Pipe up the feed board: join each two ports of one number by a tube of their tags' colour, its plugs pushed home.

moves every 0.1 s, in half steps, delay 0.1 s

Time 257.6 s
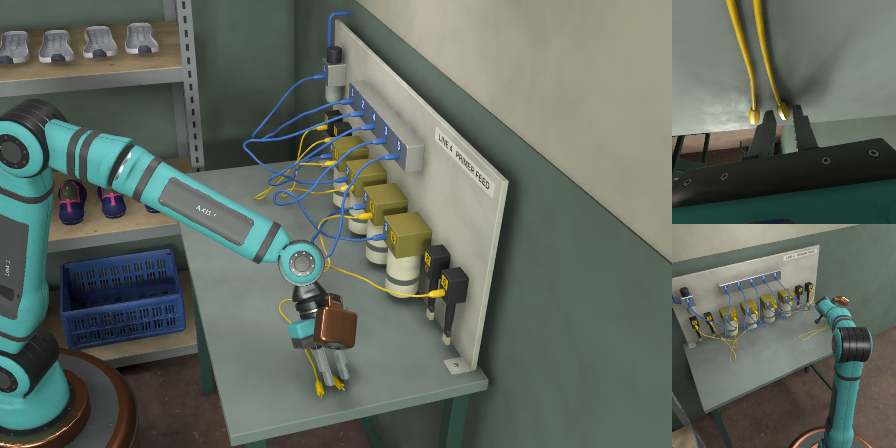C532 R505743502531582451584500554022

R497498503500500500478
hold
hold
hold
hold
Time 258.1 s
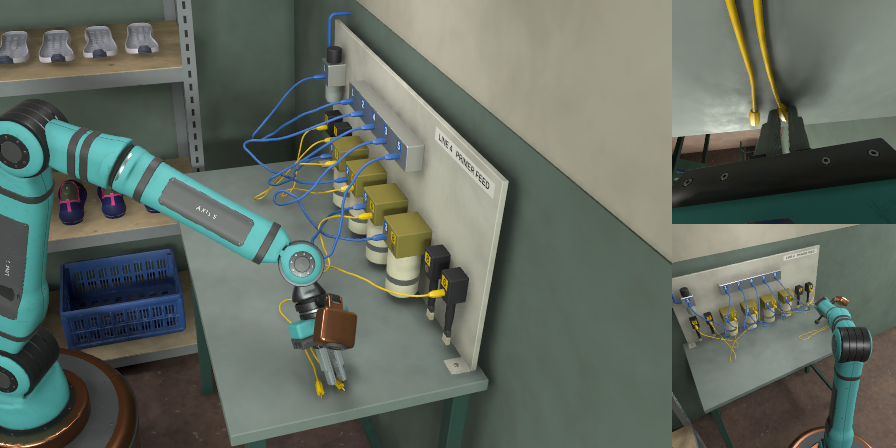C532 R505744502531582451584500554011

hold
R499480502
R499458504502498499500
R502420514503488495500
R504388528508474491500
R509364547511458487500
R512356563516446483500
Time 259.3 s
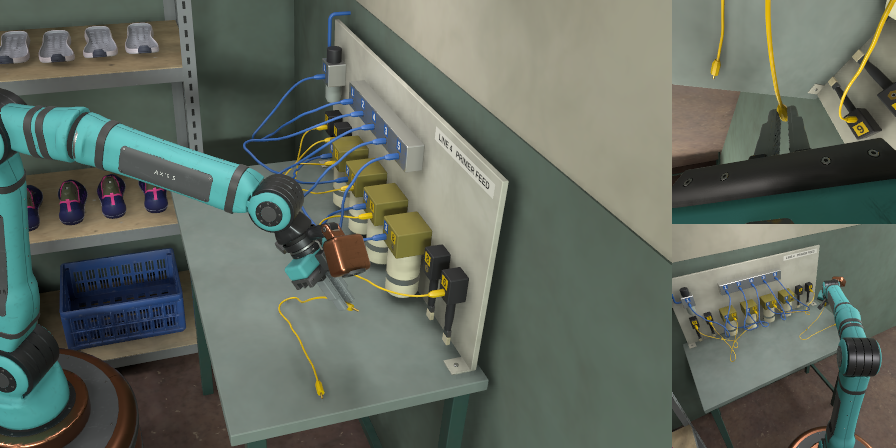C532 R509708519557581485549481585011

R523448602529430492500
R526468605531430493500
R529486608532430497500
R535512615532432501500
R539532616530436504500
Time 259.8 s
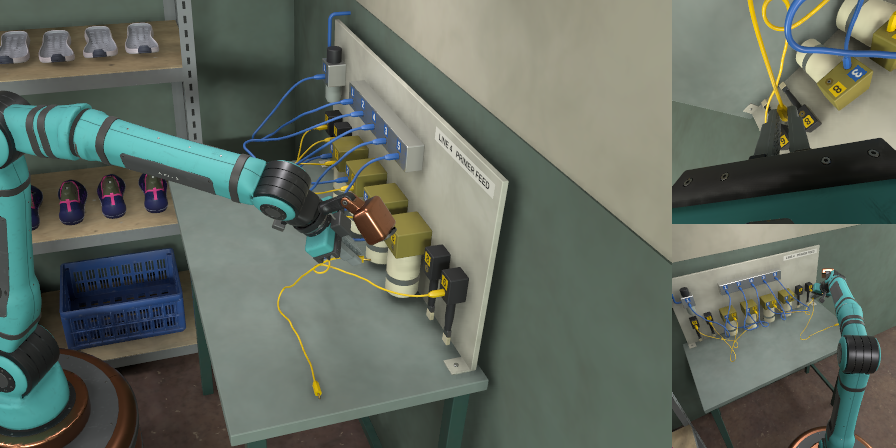C532 R514697540558576530503461592011

R543550606522450504500
R542554588515468502500
R533546565509484502500
R525532543
R512518521
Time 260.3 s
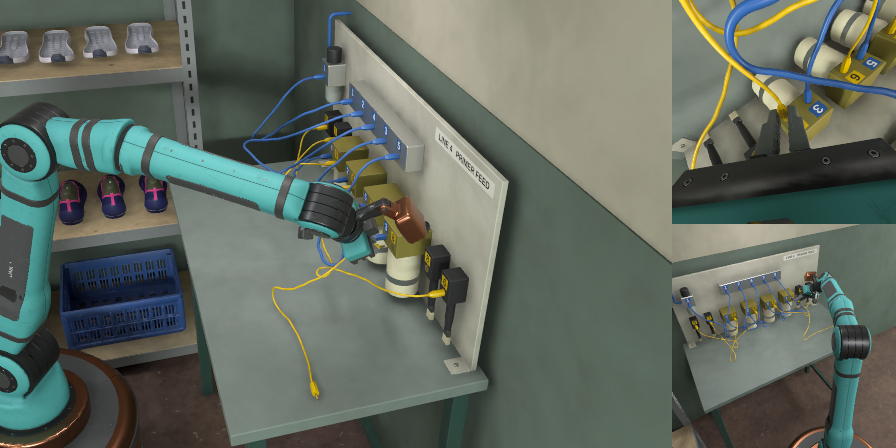C532 R523706560542571557475448582011

hold
hold
hold
R505498503
R512498505
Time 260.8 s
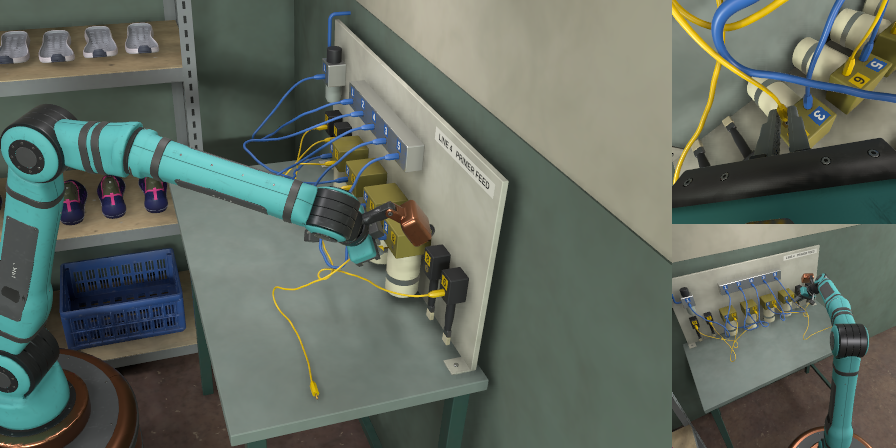C532 R525709562541570558475447581011

R519498507
R519498509
R521500509499502498500
R524500512501502496500
R529500513502504493500
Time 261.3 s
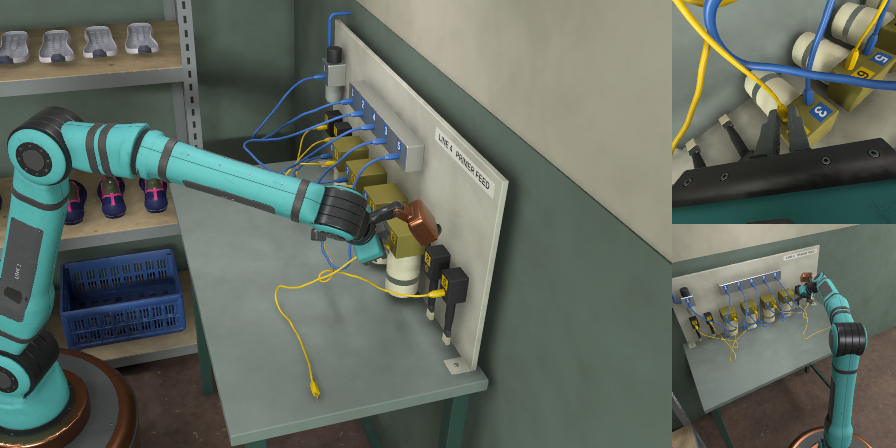C532 R529709563541571558475448581011

R527502513
R527502513502504493500
R524502512
hold
R515500508
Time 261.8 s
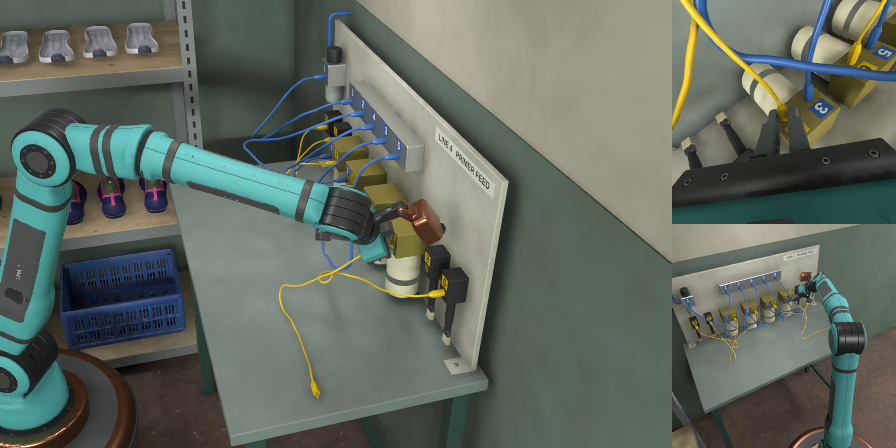C532 R531709564541570558475447581011

R505498505499502498500
R498496501498500501500
R496496501
R496496501500500500500
hold
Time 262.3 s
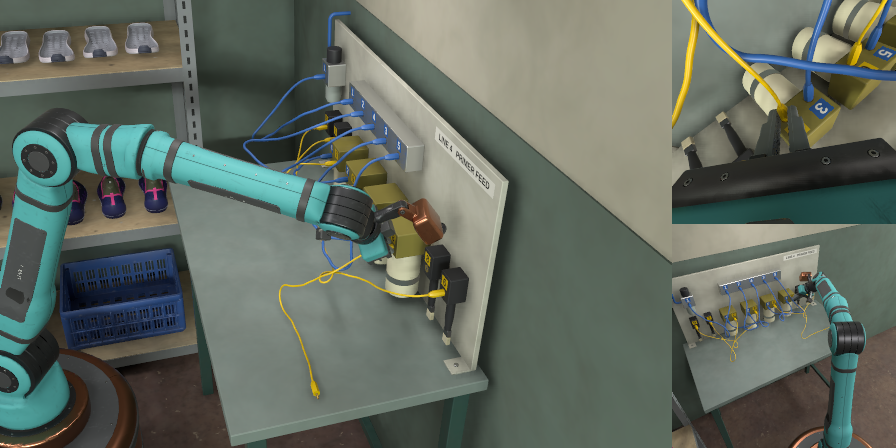C532 R531709564541571558475448582011

hold
hold
R499496502500500500511
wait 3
R493490496
R485480485
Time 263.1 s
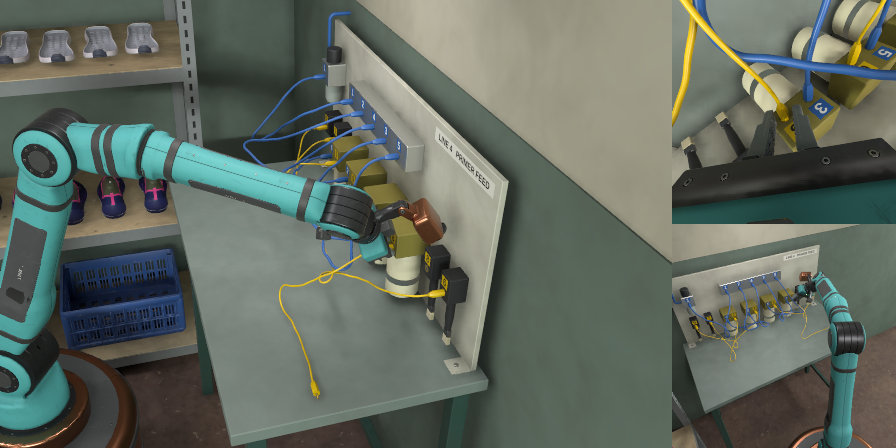C532 R531709564541571558475448582022

R470460467499502498500
R451436445498508499500
R431420426495518497500
R417414413491530496500
R412426404486544494500
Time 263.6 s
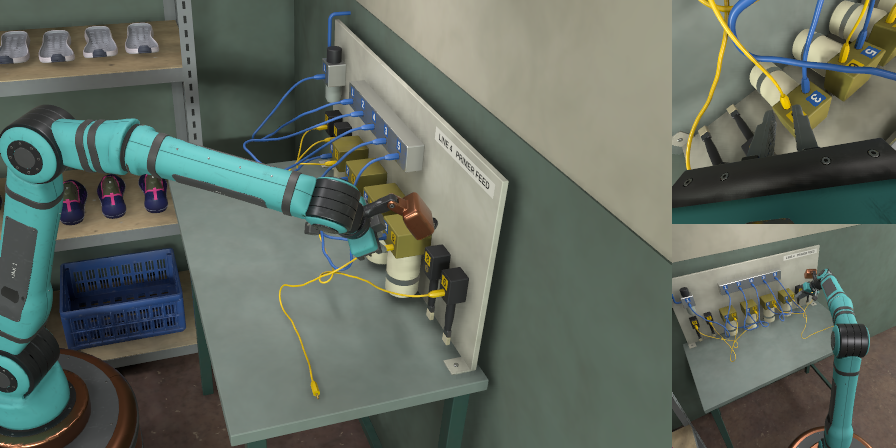C532 R524700556543571556478449583022

R411442401481556493500
R413468400477566494500
R420492402474572497500
R431514405473576499500
R441534409471576502500
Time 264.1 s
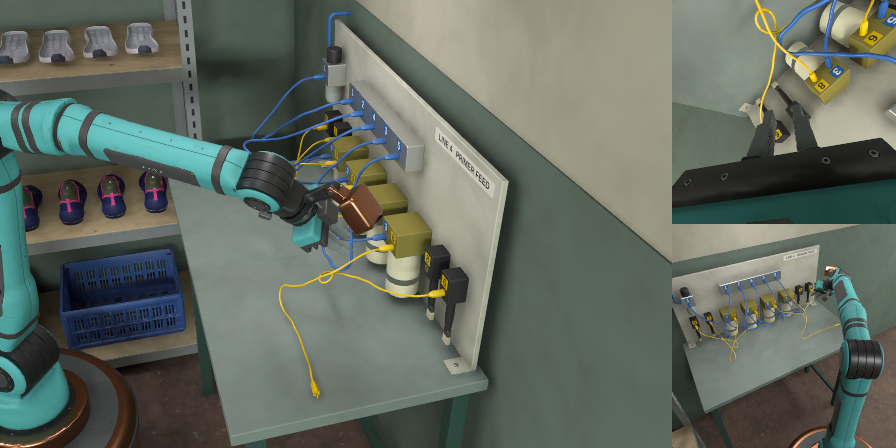C532 R507690536562574526510459591022

R452552412472576504500
R459566414473576508500
R470578415474576510500
R476588415474578512500
R485598417475578513500
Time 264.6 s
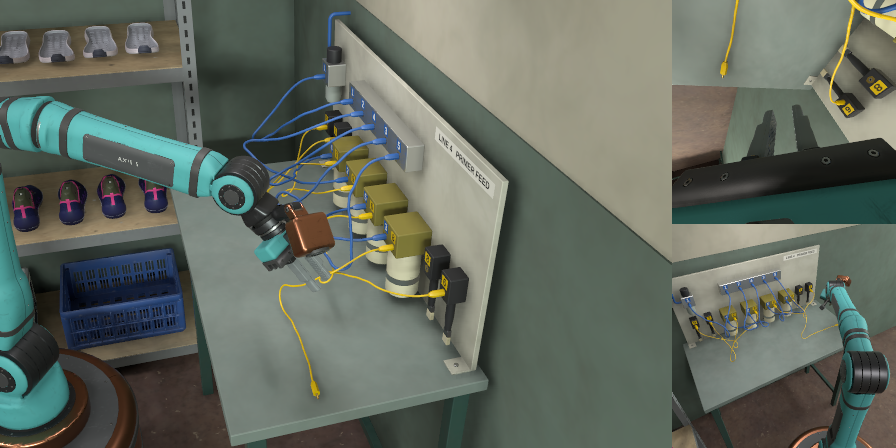C532 R497701517560577478558477578022

R490608422478578517500
R494612429480572518500
R498610442482564518500
R499590461485550515500
R500566479491536511500
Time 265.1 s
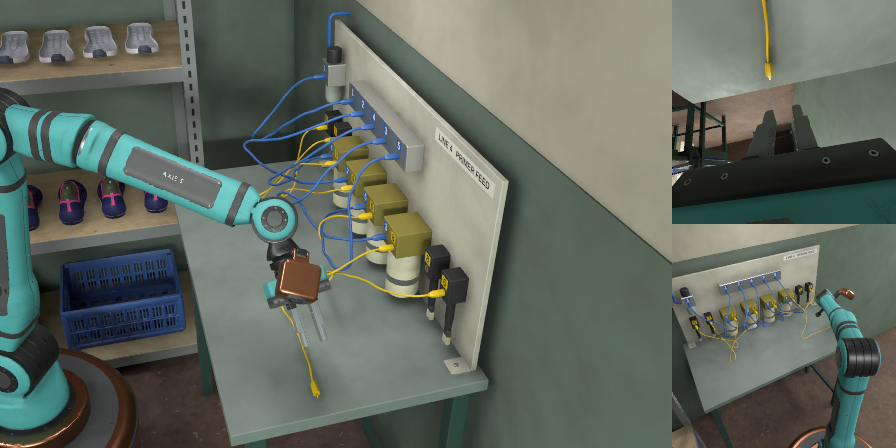C532 R494723501530576443592494540022

R500540492495522505500
hold
hold
hold
hold
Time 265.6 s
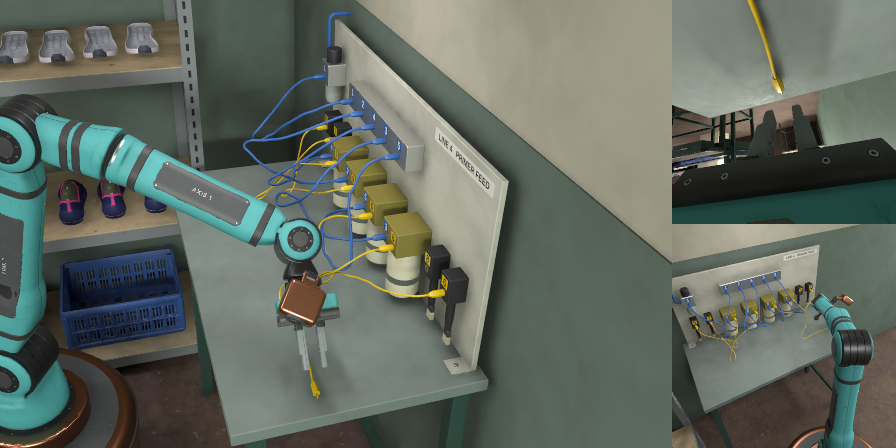C532 R495732499516575436597499524022

R499518496498500501500
R498536494
R498552492
R498550494
R497538497
R498526499
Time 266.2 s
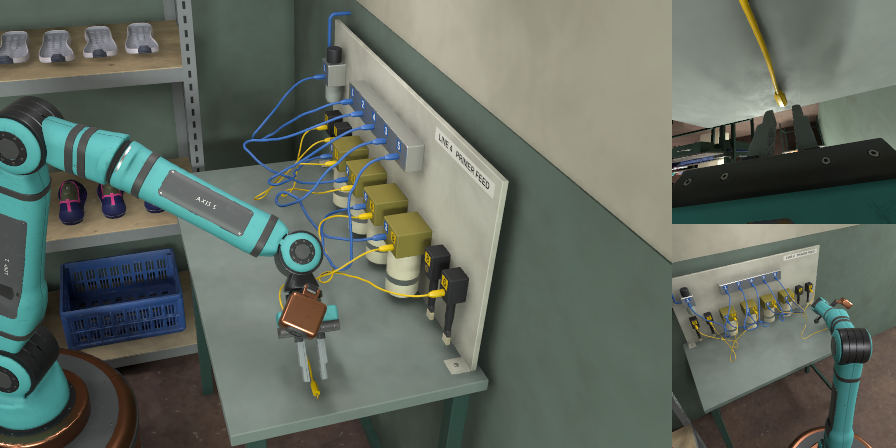C532 R495739497516574435597500524022

R498514501
hold
hold
R498496501500500500478
hold
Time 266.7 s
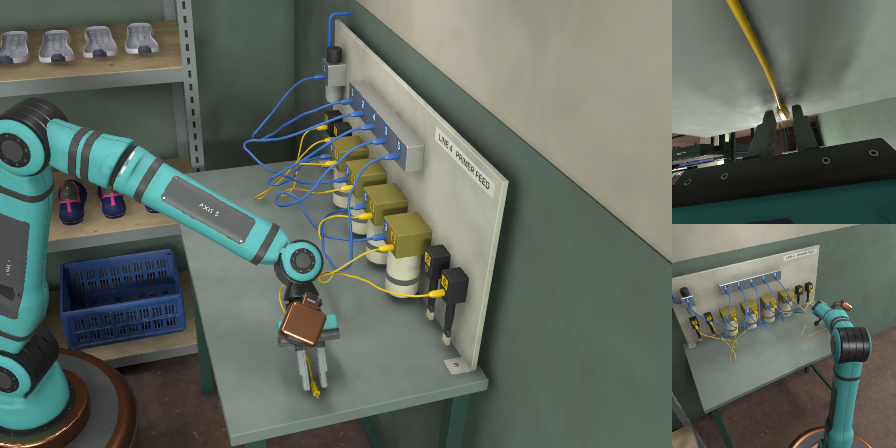C532 R495743497516574435597500524022

hold
hold
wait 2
R499482502
R501462504500498500500
R508424514500484500500
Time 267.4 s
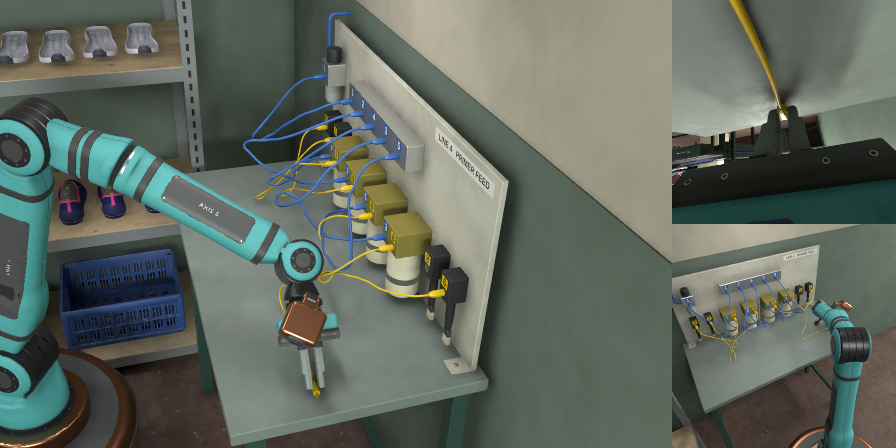C532 R495742497516574435597500524012

R517396524500468500500
R530376539500450500500
R539372549499440498500
R548384557499434498500
R551396562501430498500
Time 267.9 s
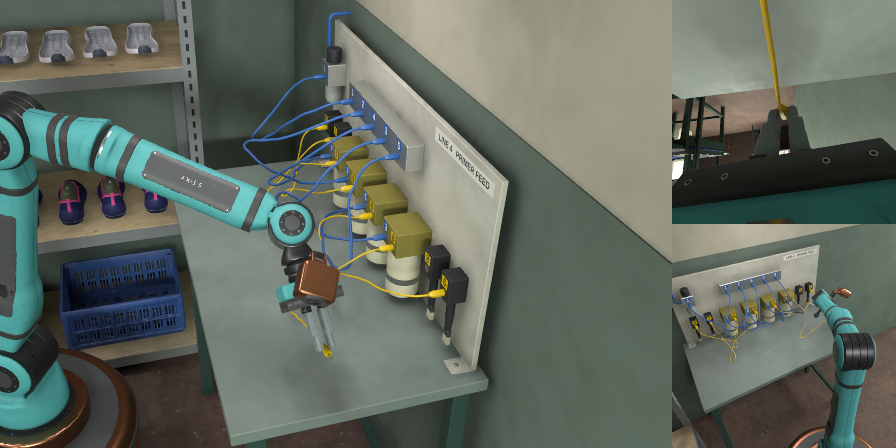C532 R500721503532575442587501549012

R552412566502430499500
R555422568502428499500
R555436570502430499500
R557446569501428498500
R558458571501428498500
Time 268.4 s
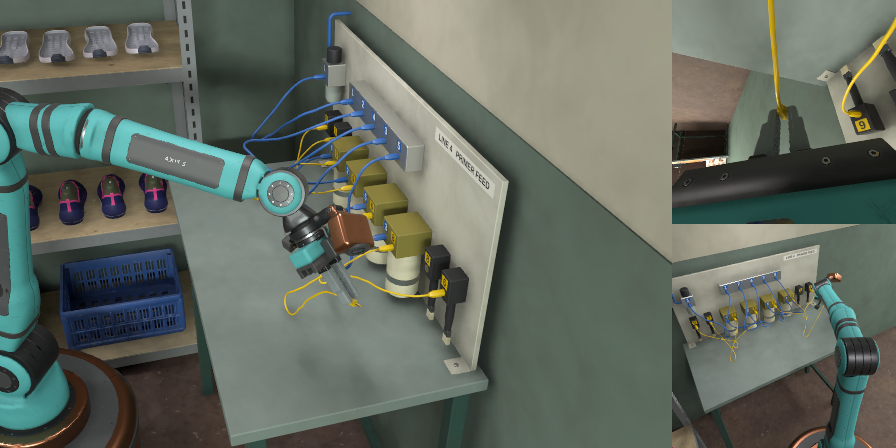C532 R512705517556575465552501585012

R560470572502428499500
R563482574502430499500
R565494573502430499500
R569508574502430499500
R573520573502430499500
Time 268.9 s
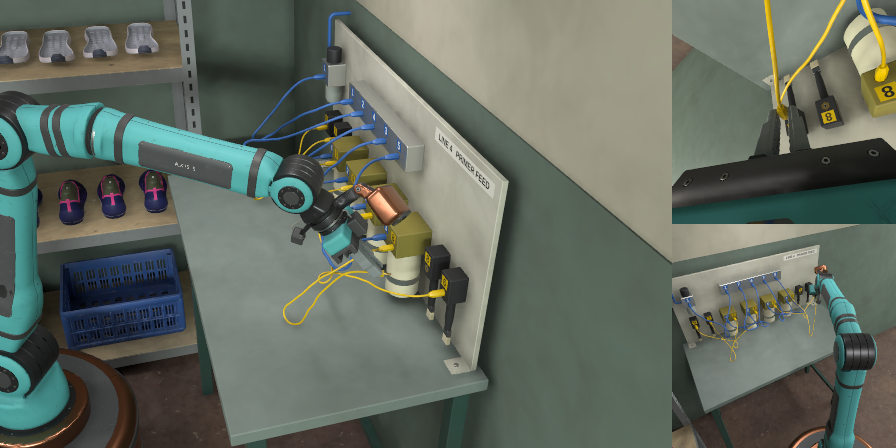C532 R525700532565576496505501600012

R575534566502442499500
R570540555502456499500
R555536538
R538526524
R520514513500496500500
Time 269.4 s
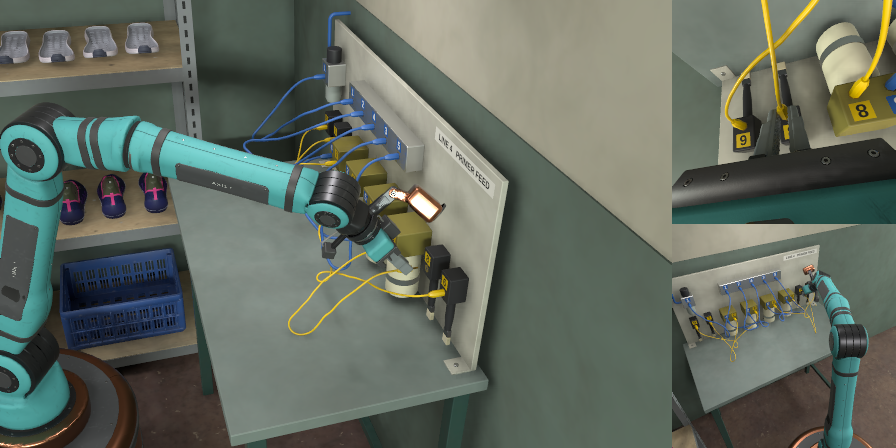C532 R539707543563576519471500596012

hold
hold
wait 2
R505496503
R512496505
R519496507
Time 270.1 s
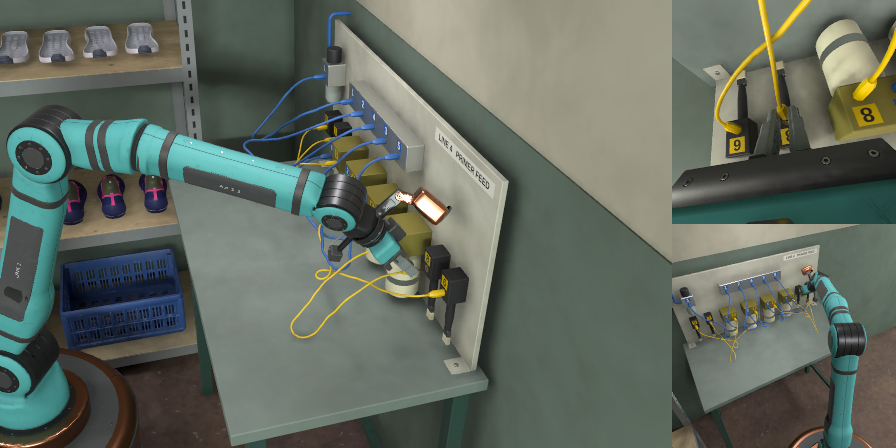C532 R541708544562576519470500595012

R521498509501500498500
R523498508
R526500509503500495500
R532502510502500493500
R530502510502502491500
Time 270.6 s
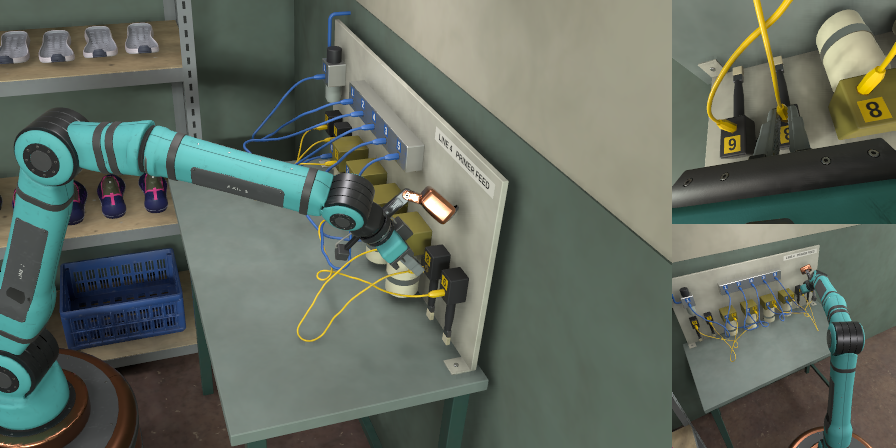C532 R545709545562576520470500595012

R530502510
hold
hold
R516502506
R507500502501500498500
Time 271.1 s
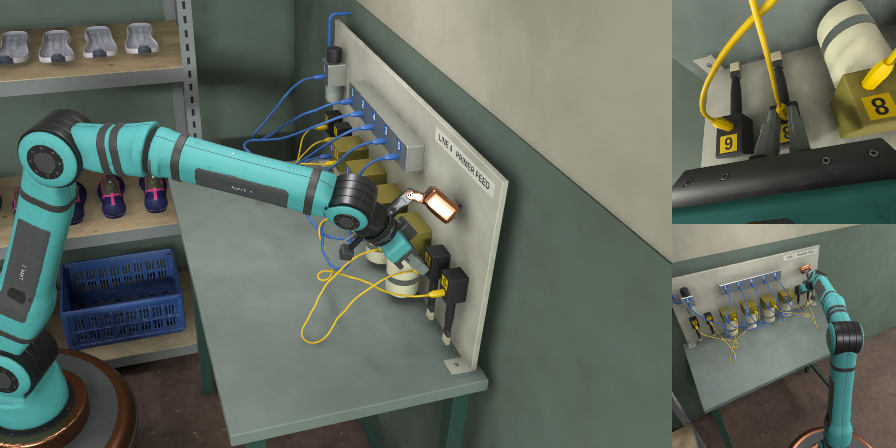C532 R547709546563575520471500596011

R498496501500500500500
R496496499499500502500
hold
R496496501500500500500
hold
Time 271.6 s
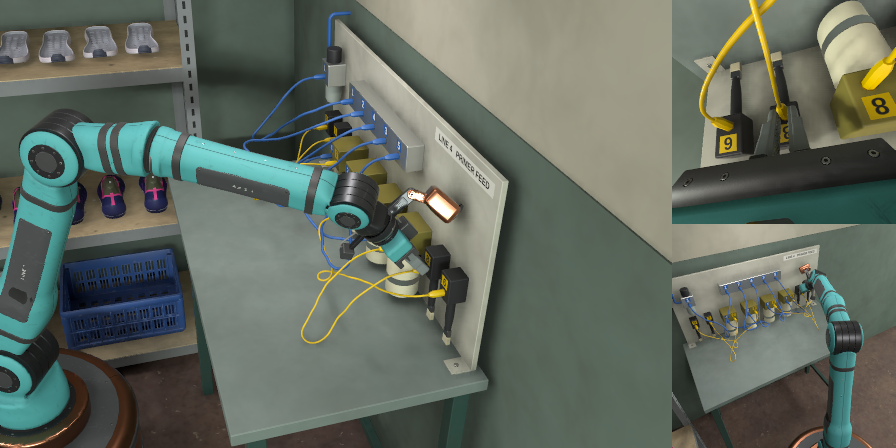C532 R547709546562576519471500596011

hold
hold
hold
R496496501500500500511
hold
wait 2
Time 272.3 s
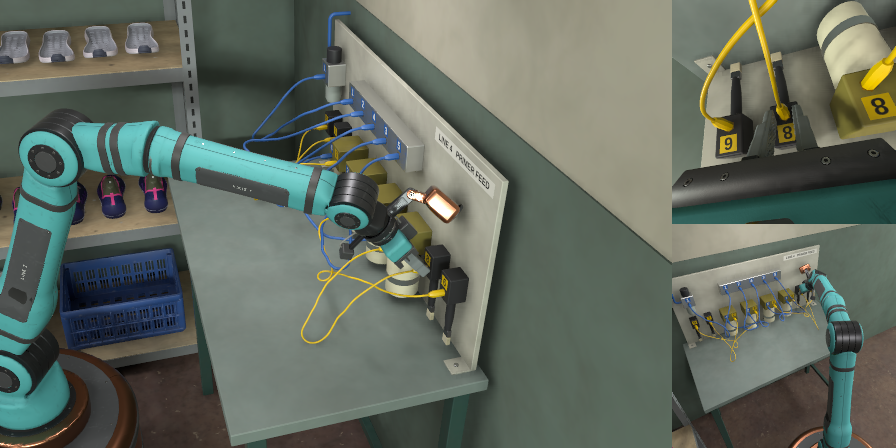C532 R547708546562576519471500596022

R496494499
R487484498
R473470493
R448446486
R425426478
R405410473
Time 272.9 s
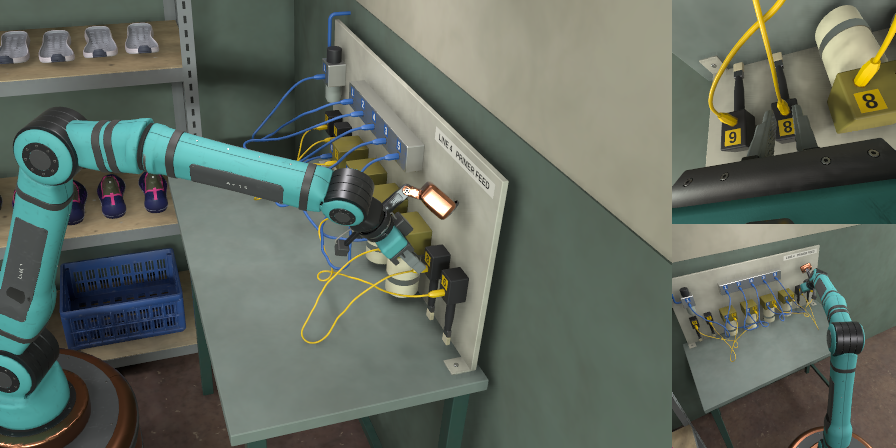C532 R543705545562576519471500596022

R394408470
R386416466501500498500
R379426464501500496500
R373438463502500493500
R371448462502500493500
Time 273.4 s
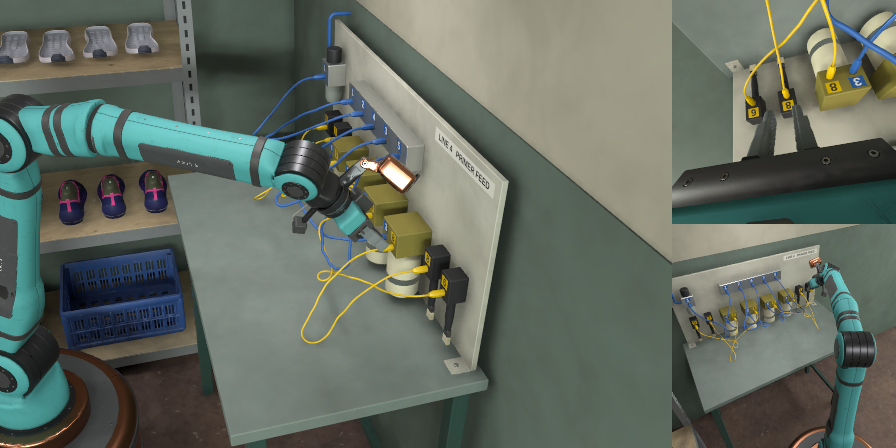C532 R522688538563575520471500596022

R382456465502500493500
R398462471500500494500
R426470480501500496500
R451476487
R473486493
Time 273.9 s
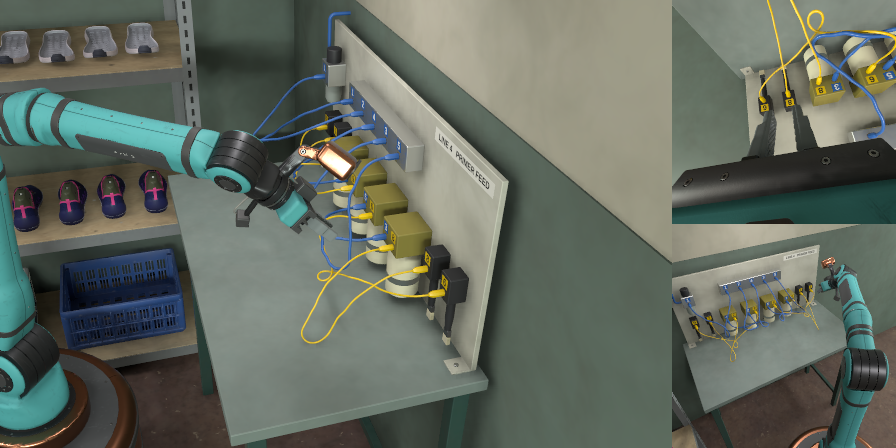C532 R501679532567571520471500596022

hold
hold
R498496501
hold
hold
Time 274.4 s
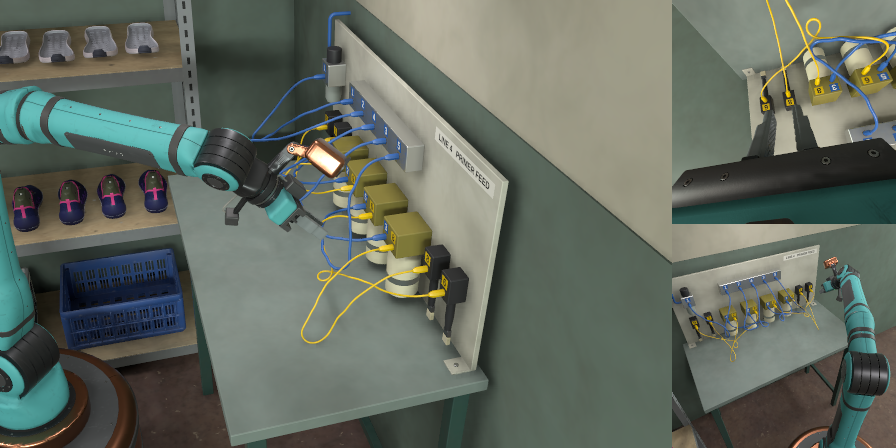C532 R496678530567571521471500596022

hold
hold
hold
hold
hold
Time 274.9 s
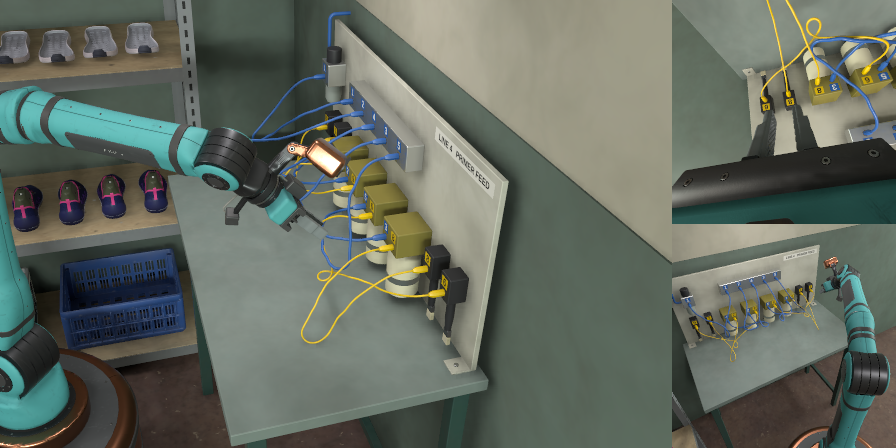C532 R496677530567571521471500596022

done
